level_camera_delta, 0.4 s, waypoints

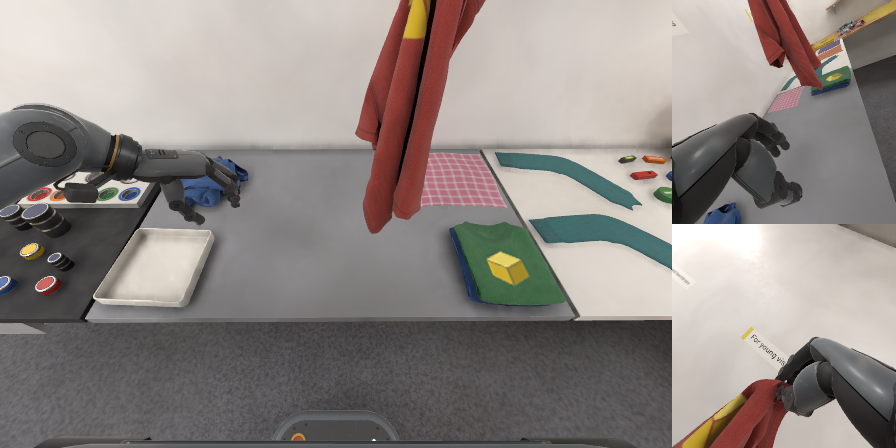R 130 -20 371, -22 65 73, -27 -76 59, 0, tips 16 43 121, 25 59 126, 6 59 126, -13 52 122. L -219 355 337, 20 98 -2, -81 15 -57, 50, tips 17 -14 124, 27 -80 125, 6 -80 125, -16 -80 121. Base. Head 0 50. Camera 1333, 0 77 64, 100 0 0

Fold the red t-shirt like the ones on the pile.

R494498517500507497500t505527486i498476489m500488494r500498499 L517499513496475478501t500500500i500501500m500500500r500501500 B500500500
